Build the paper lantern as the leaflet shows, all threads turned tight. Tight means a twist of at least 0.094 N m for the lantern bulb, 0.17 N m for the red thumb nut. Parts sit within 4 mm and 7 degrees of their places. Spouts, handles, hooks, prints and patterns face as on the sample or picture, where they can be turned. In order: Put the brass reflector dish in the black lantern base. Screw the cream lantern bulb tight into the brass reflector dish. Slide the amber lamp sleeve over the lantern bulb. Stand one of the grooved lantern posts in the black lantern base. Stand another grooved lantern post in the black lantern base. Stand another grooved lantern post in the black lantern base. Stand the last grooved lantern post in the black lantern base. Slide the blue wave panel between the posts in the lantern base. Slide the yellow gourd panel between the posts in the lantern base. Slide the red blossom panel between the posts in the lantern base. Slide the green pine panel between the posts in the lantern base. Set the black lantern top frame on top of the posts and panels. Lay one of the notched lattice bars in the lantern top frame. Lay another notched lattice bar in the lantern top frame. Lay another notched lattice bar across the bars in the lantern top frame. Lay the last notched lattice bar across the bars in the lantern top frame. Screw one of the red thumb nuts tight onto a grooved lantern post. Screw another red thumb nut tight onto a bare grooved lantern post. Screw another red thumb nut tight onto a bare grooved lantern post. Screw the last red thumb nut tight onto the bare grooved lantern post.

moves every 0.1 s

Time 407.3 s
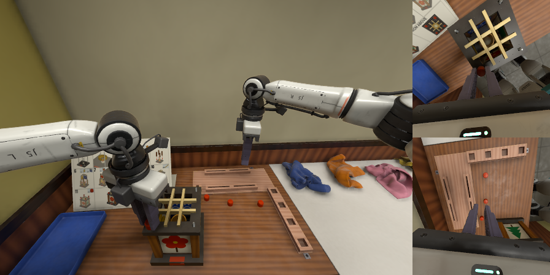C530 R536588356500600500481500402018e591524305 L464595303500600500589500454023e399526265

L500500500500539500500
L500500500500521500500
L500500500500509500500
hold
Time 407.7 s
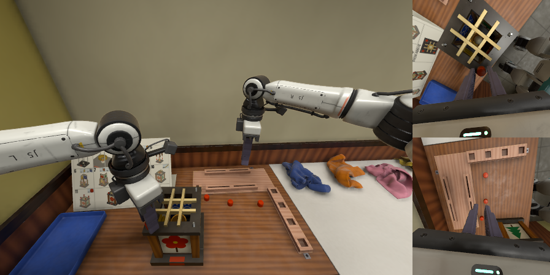C530 R536588356500600500481500402018e591524305 L464595303500600500571500430032e399527265

hold
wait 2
L500500500500477500500
L500500500500453500500
L500500500500445500500e501492499
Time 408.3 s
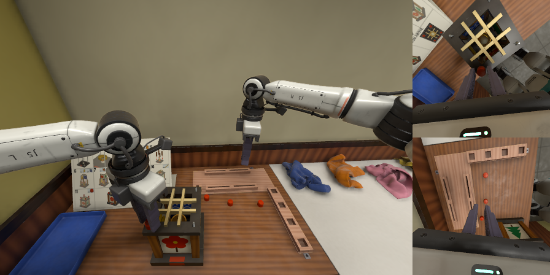C530 R536588356500600500481500402018e591524305 L464595303500600500591500459032e399527265

L500501500500443500500
L500500500500442500500
L500500499499442500500
L500500500500442500500e502491499
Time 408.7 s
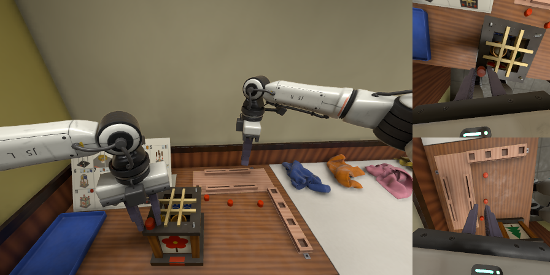C530 R536588356500600500481500402018e591524305 L464595303500600500590500545032e399524264

L500500500500442500500
L500500500500441500500
L500500500500441500500e502491498
L500500500500442500500
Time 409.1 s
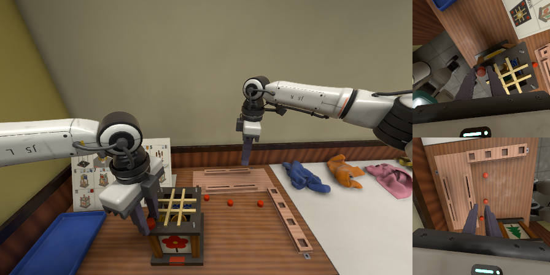C530 R536588356500600500481500402018e591524305 L464595303500600500520500598032e400520264

L500499500500442500500
L500499501500442500500
L500500500500442500500e503489498
L500500500500442500500
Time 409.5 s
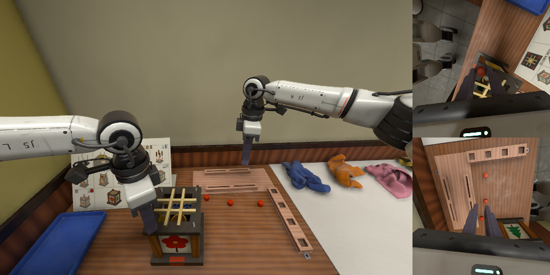C530 R536588356500600500481500402018e591524305 L464595303500600499436500577032e401516263

L500500500501442500500
L500500500500442500500e504488497
L500500500500442500500
L500500500500442501500
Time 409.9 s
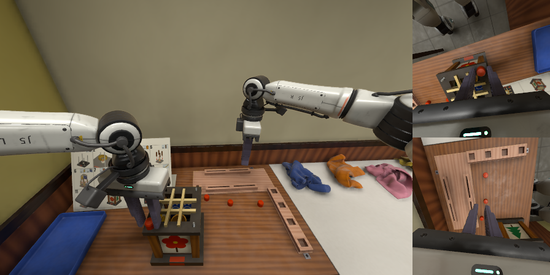C530 R536588356500600500481500402018e591524305 L464595303500600500400500499032e403511262

L500500499500442500500
L500500500500442500500
L500500500500442500500e508485497
L500500500500442500500
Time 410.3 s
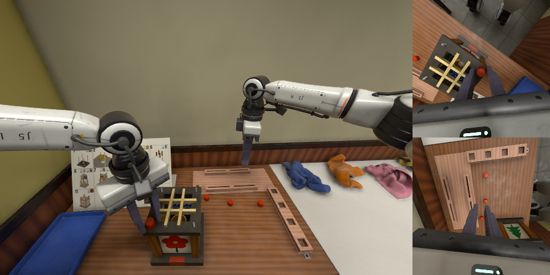C530 R536588356500600500481500402018e591524305 L464595303500600500438500421032e406505261

L500500500500442500500
L500500500500442500500
L500500500500445500497
L500500500500461500500
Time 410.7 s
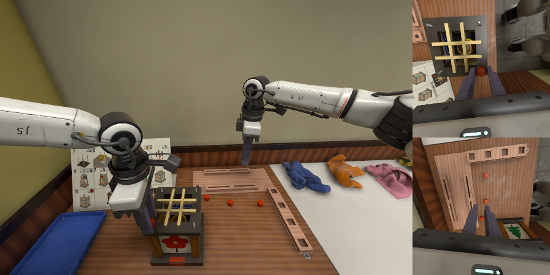C530 R536588356500600500481500402018e591524305 L463596303500600500521500402032e409499259

L500500500499479500500
L500500500499491500500
L500500500500498500497
hold
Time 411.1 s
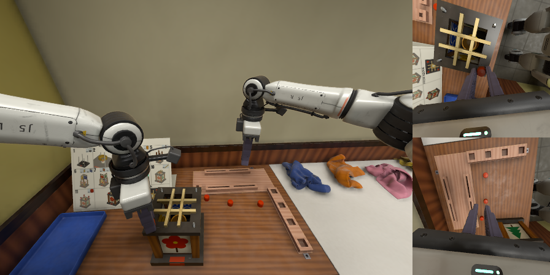C530 R536588356500600500481500402018e591524305 L464596303500600500540500408026e411498259

L500499500500500500497
L500500500500500500500
L500500500500500500497
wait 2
L500500500500524500500e498503501
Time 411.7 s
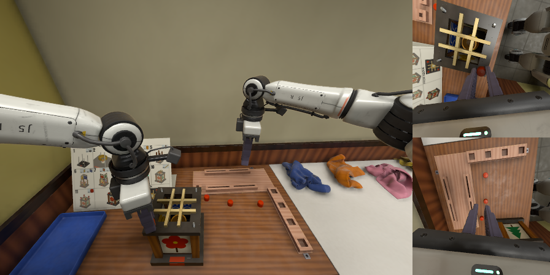C530 R536588356500600500481500402018e591524305 L464596303500600500540500408024e411498259

L500500500500547500500
L500500500500555500500
L500500500500557500500
L500500500500558500500
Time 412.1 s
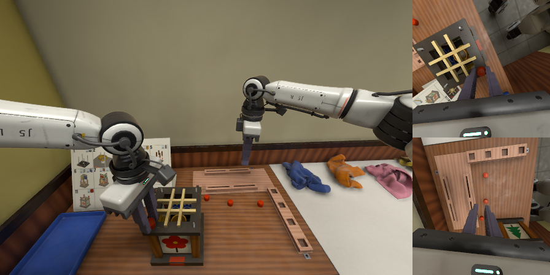C530 R536588356500600500481500402018e591524305 L464596303500600500463500407024e407503260

L500500500500559499500
L500500500500559499500
L500500500500558500500
L500500500500558500500e496509502
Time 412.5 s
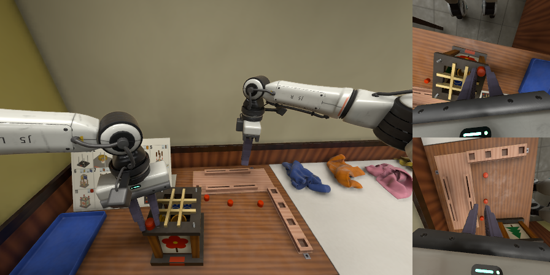C530 R536588356500600500481500402018e591524305 L464596303500600500404500472024e403510262

L500500500500558500500
L500500500500558500500
L500500500500558499500
L500500500500558499500
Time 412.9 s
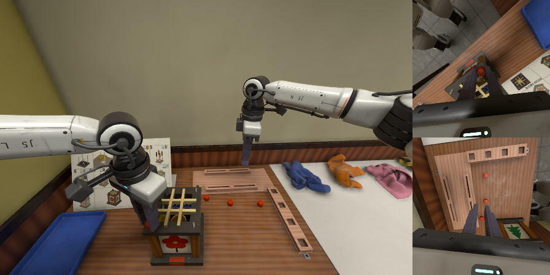C530 R536588356500600500481500402018e591524305 L464596303500600500418500557024e401515263

L500500500500558500500e497508501
L500500500500558500500
L500500500500558500500
L500500500500559500500
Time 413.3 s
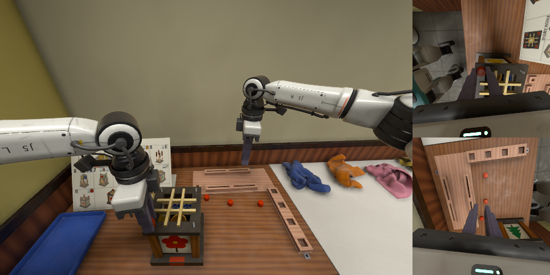C530 R536588356500600500481500402018e591524305 L464596303500600500493500600024e400519263

L500500500500559500500e499505501
L500500500500558500500
L500500500500558500500
L500500500500558500500
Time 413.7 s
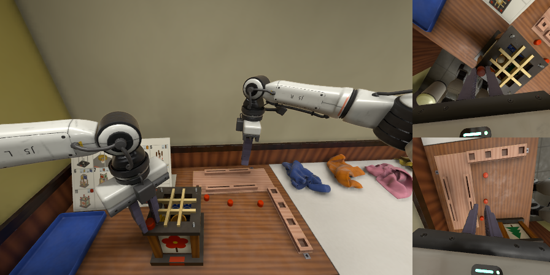C530 R536588356500600500481500402018e591524305 L464596303500600500574500568024e399522264

L500500500500558500500
L500500500500558500500e500504501
L500500500500558500500
L500500500500559500500
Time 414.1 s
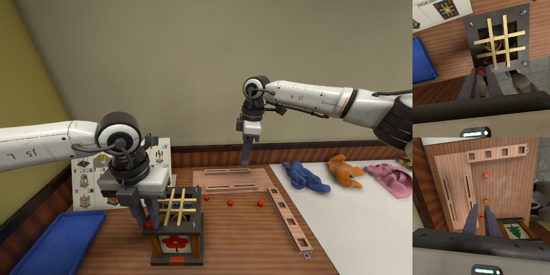C530 R536588356500600500481500402018e591524305 L464596303500600500599500485024e399525264

L500500500500555500508
L500500500500539500500
L500500500500521500500
L500500500500509500500
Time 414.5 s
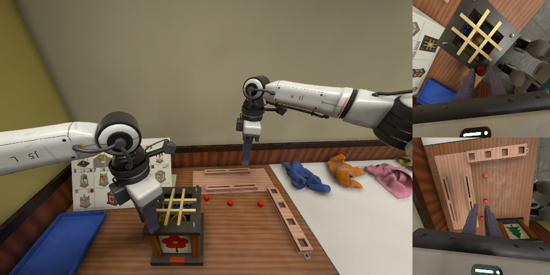C530 R536588356500600500481500402018e591524305 L464596303500600500573500431032e399528265

hold
hold
hold
hold
L500500500500476500500
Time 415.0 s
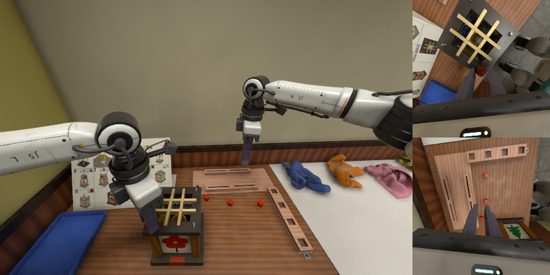C530 R536588356500600500481500402018e591524305 L463596303500600500575500433032e399528265

L500500500500453500500e501492499
L500500500500445500500
L500500500500443500500
L501500500500442500500
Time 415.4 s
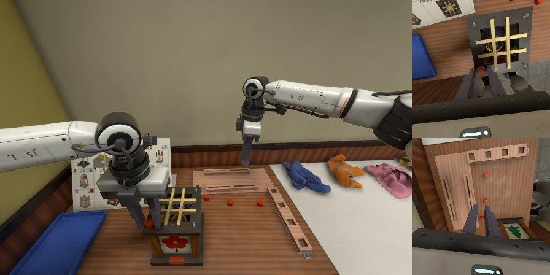C530 R536588356500600500481500402018e591524305 L464596303500600500599500513032e399525264

L500500500500442500500e502492499
L500500500500441500500
L500500500500441500500
L500500500500442500500e502492499
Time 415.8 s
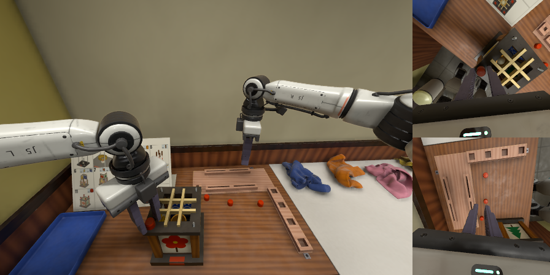C530 R536588356500600500481500402018e591524305 L464596303500600500552500586032e400522264

L500500500500442500500
L500500500500442500500
L500500500500442500500e502490498
L499500500500442500500
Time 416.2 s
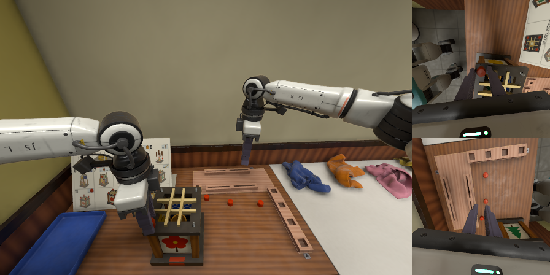C530 R536588356500600500481500402018e591524305 L464596303500600500466500594032e401518263

L500500500500442500500
L500500500500442500500
L500500501501442500500e503488497
L500500500500442500500
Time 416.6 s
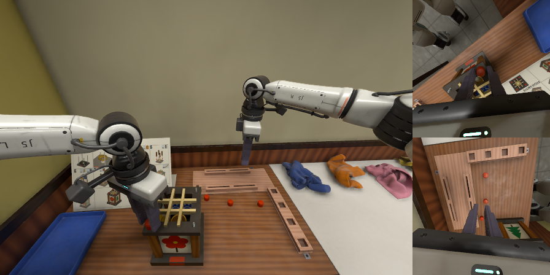C530 R536588356500600500481500402018e591524305 L463596303500600500405500532032e402514262

L501499499500442500500
L500500500500442500500
L500500500500442500500e506486497
L500500500500442501500
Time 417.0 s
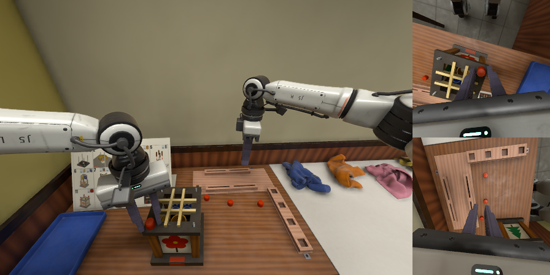C530 R536588356500600500481500402018e591524305 L464596303500600500416500446032e404509261

L500500500500442501500
L500500500500441500500
L500499500500441500500
L500500500500442500500e510484496
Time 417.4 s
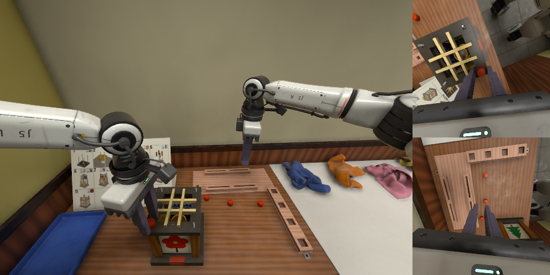C530 R536588356500600500481500402018e591524305 L464596303500600500490500400032e407503260

L500500500500446500497
L500500500500462500500
L500500500500479500500
L499500500500491500500
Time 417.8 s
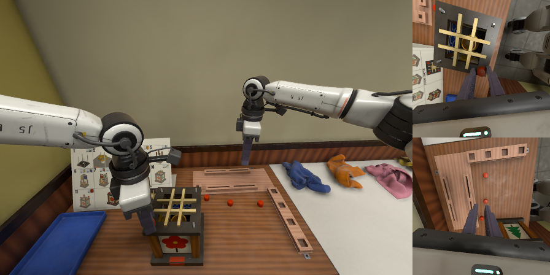C530 R536588356500600500481500402018e591524305 L463596303500600500540500408029e411498259

L500500500500498500497
hold
L500500500500500500497
hold
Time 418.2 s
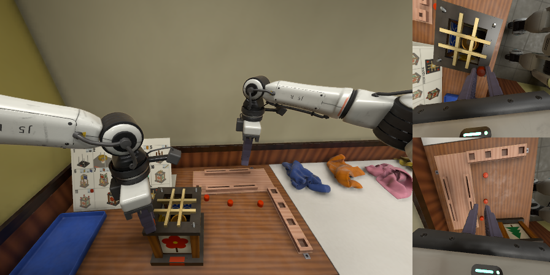C530 R536588356500600500481500402018e591524305 L464596303500600500540500409023e411498259

L500500500500500500497
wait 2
L500500500500524500500
L500500500500547500500
L500500500500554500500
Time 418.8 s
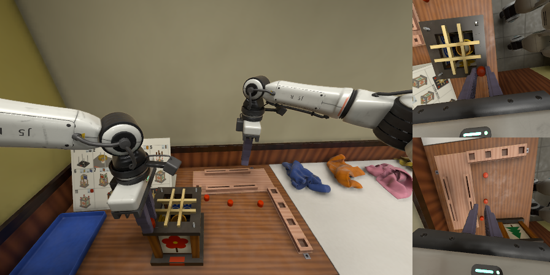C530 R536588356500600500481500402018e591524305 L464596303500600500496500400023e409501260

L500500500500555500500
L500500500500556500500
L500500500500556500500
L500500500500555500500e494511502
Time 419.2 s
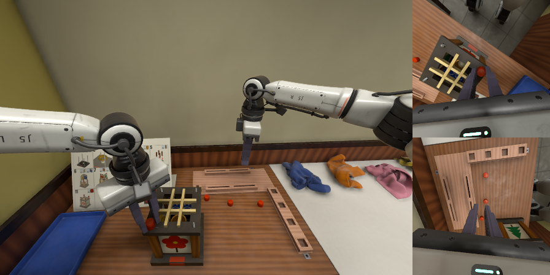C530 R536588356500600500481500402018e591524305 L464596303500600500422500438023e405507261

L500500500499555500500
L500500500499556500500
L500500500500556499500
L500500500500555499500e496508501
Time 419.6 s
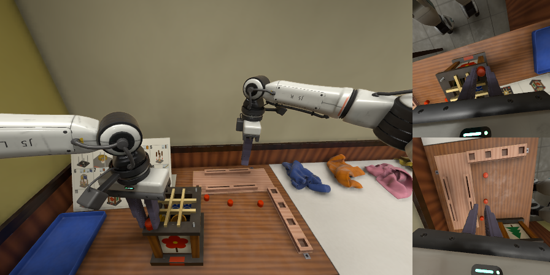C530 R536588356500600500481500402018e591524305 L464596303500600500402500519023e402513262

L500500500500555500500
L500500500500556500500
L500500500500556500500
L500500500500556500500
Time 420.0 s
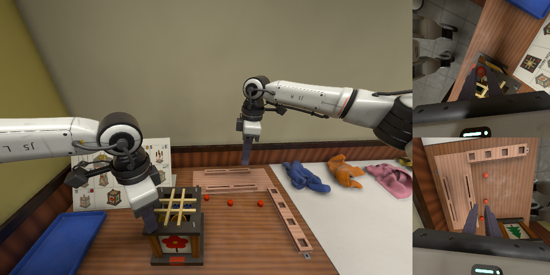C530 R536588356500600500481500402018e591524305 L464596303500600500450500586023e401517263

L500500500500555500500e498507501
L500500500500555500500
L500500500500556500500
L500500500499556500500
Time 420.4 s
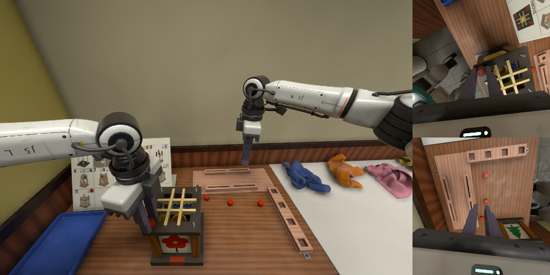C530 R536588356500600500481500402018e591524305 L464596303500600500532500595023e400521264

L500500500499553500500e500506502
L500500500500543500500
L500500500500531500500
L500500500500520500500
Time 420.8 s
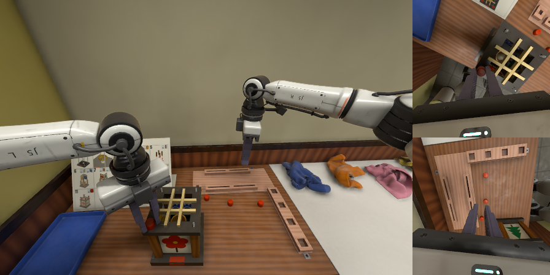C530 R536588356500600500481500402018e591524305 L464596303500600500580500561023e400523264

L500500500500512499500
L500500500500506500500
hold
L500500500500500500500
hold
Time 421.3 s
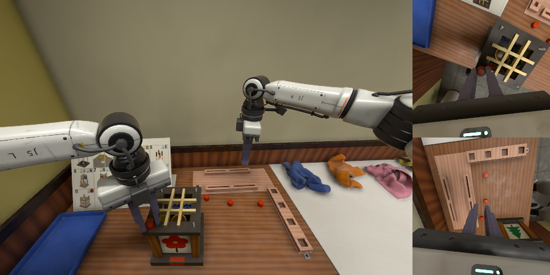C530 R536588356500600500481500402018e591524305 L464596303500600500584500554023e399524264

L500500500500504500496
L500501500500522500500
L500501500500541500500e499503500
L500501500500550500500
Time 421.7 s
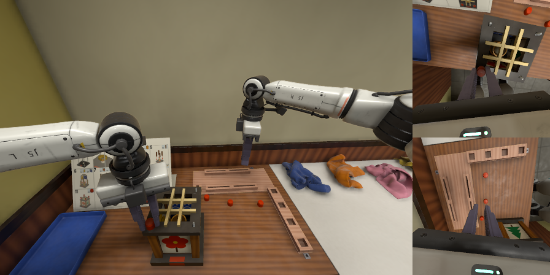C530 R536588356500600500481500402018e591524305 L464596303500600500597500524023e399525264

L500501500500552500500
L500501500500552500500
L500501501500548500500
L500501501500530500500
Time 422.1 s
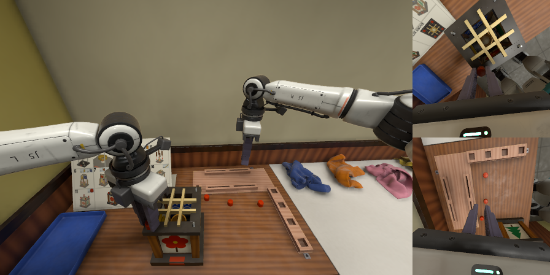C530 R536588356500600500481500402018e591524305 L464596303500600500586500449023e399528265

hold
hold
L500501500500500500500
L500501500500500500510
L500501500500500500509
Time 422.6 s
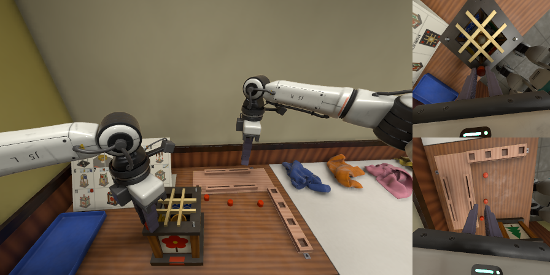C530 R536588356500600500481500402018e591524305 L464596303500600500581500441023e399528265

hold
hold
L500500500500495500500
L500500500500476500500e500494499
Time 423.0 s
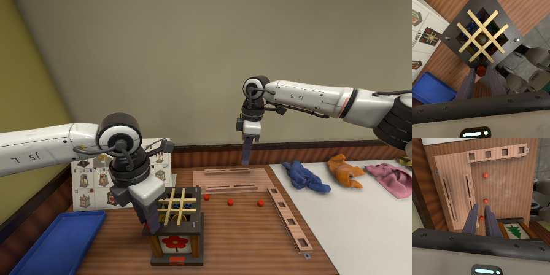C530 R536588356500600500481500402018e591524305 L463596303500600500585500448032e399528265

L500499501500456500500
L500499500500449500500
L500500500500448500500
L500500500500448500500e501493499
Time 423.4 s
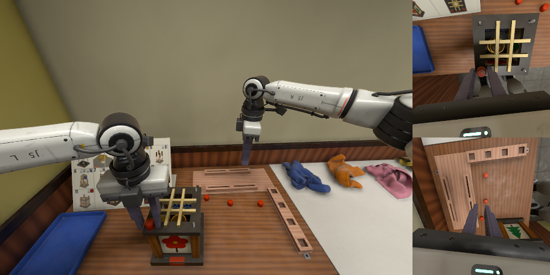C530 R536588356500600500481500402018e591524305 L463596303499600500597501522032e399526265

L501500500500449500500
L500500500500449500500
L500500500500448500500e500492498
L500500500500448500500
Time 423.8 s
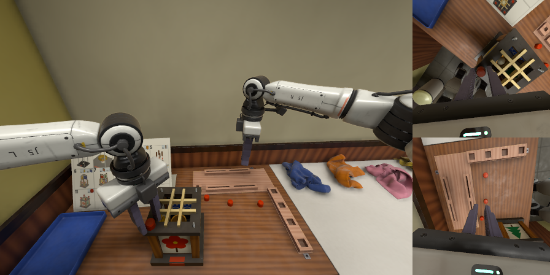C530 R536588356500600500481500402018e591525305 L464596303500600500552500585032e400522264

L500500500500449500500
L500500500501449500500
L500499500501448500500e501490497
L500500500500448500500
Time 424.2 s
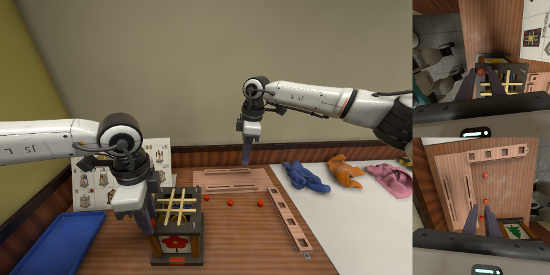C530 R536588356500600500481500402018e591524305 L464596303500600500476500597032e400519264

L500500500500449500500
L500500500500449500500
L500500500500448500500
L500500500500448500500e503489498
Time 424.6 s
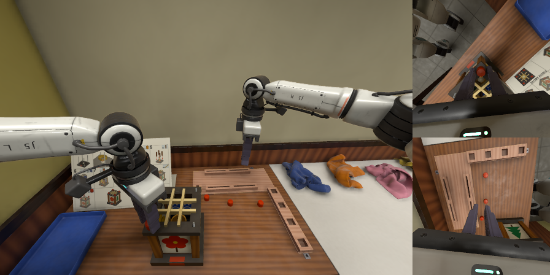C530 R536588356500600500481500402018e591524305 L464596303500600499414500551032e401516263

L500500500500451500496
L500500500500465500500
L500500500500481500500
L500500500500492500500
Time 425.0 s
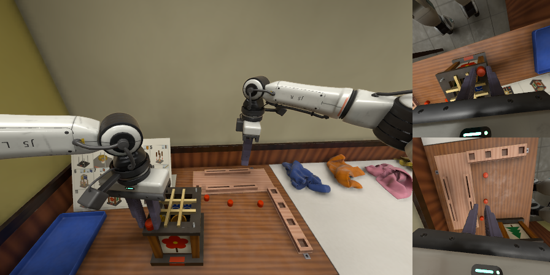C530 R536588356500600500481500402018e591525305 L464596303500600499400500508028e402513262

L500500500500498500496
hold
L500500500500500500496
hold
L500500500500500500496
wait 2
L500500500500523500500
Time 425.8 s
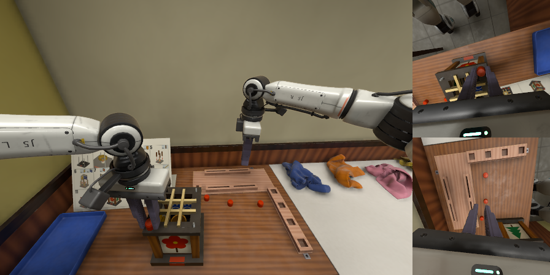C530 R536588356500600500481500402018e591525305 L464596303500600499400500507024e402513262

L500501500500545500500
L500501500500551500500
L500501500500552500500e496507500
L500501500500552499500
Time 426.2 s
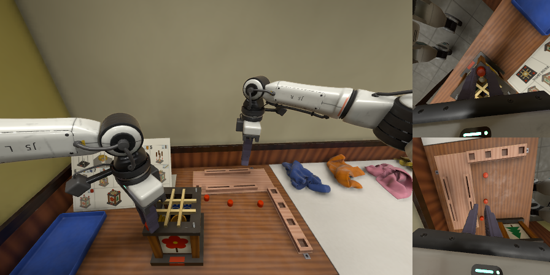C530 R536588356500600500481500402018e591524305 L464596303500600500430500572024e401517263

L500501500500548500500
L500501500500530500500
L500501500500511500500
hold
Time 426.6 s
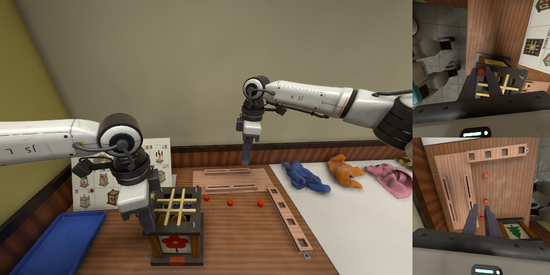C530 R536588356500600500481500402018e591524305 L464596303500600500470500595023e400519264

L500500500500501500506
L500500500500501500504
hold
L500500500500502500500
L500500500500504500500
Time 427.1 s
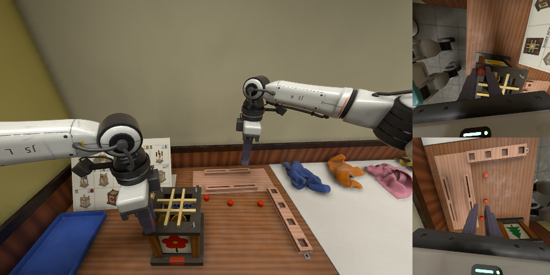C530 R536588356500600500481500402018e591524305 L464596303500600500472500596023e400519264

L500500500500507500500
L500500500500513500500
L500500500500517500500
L500500500500512500500
